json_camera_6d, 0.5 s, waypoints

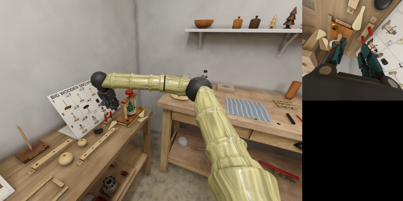R -248 31 863, 5 59 81, -96 -21 21, 44. Base. Head -31 28. Camera 1415, 0 -88 -48
{"arm": {"position": [-0.248, 0.031, 0.863], "rotation": [-0.289, 0.784, -0.550, -0.956, -0.208, 0.206], "gripper": 0.044}, "base": [0.000, 0.000, 0.000], "head": [-0.537, 0.496]}

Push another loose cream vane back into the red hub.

{"arm": {"position": [-0.261, 0.109, 0.913], "rotation": [-0.264, 0.874, -0.409, -0.947, -0.156, 0.280], "gripper": 0.044}, "base": [0.000, 0.000, 0.000], "head": [-0.535, 0.497]}
